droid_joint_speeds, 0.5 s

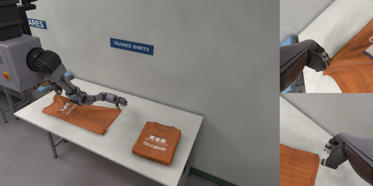R joints 23 0 45 -1 -20 1, 613 -267 858, 18 0 -98, 98 0 18, 28, tips 15 25 124, 22 69 125, 5 68 125, -13 69 122, -33 69 110. L joints 9 8 74 9 -60 -3, 479 337 869, -24 0 -97, -97 0 24, 0, tips 15 -43 122, 21 -58 125, 5 -57 125, -11 -53 122, -29 -53 109. Torso joints 660. Base. Camera -583 -1060 1900, 76 38 -53, 46 -89 2

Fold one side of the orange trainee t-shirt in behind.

[-0.20, 0.00, 0.51, 0.00, -0.58, 0.00, 0.59, 0.000, -0.012, 0.000, 0.001, 0.012, 0.000, 0.000, 0.015, 0.000, -0.001, 0.015, 0.000, -0.004, 0.014, 0.000, 0.00, 0.00, 0.00, 0.00, 0.00, 0.00, 1.00, 0.000, 0.000, 0.000, 0.000, 0.000, 0.000, 0.000, 0.000, 0.000, 0.000, 0.000, 0.000, 0.000, 0.000, 0.000, 0.000, 0.000, 0.000, 0.000]
